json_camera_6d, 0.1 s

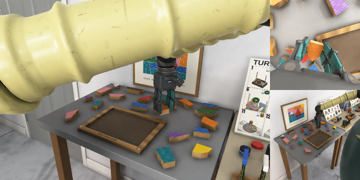R 121 68 842, 1 93 38, -91 16 -38, 47. Base. Camera 455, -1 -93 -38
{"arm": {"position": [0.121, 0.068, 0.842], "rotation": [0.418, 0.339, -0.843, -0.909, 0.164, -0.384], "gripper": 0.047}, "base": [0.000, 0.000, 0.000]}

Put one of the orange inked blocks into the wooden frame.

{"arm": {"position": [0.092, 0.064, 0.850], "rotation": [0.745, 0.253, -0.617, -0.667, 0.288, -0.687], "gripper": 0.042}, "base": [0.000, 0.000, 0.000]}
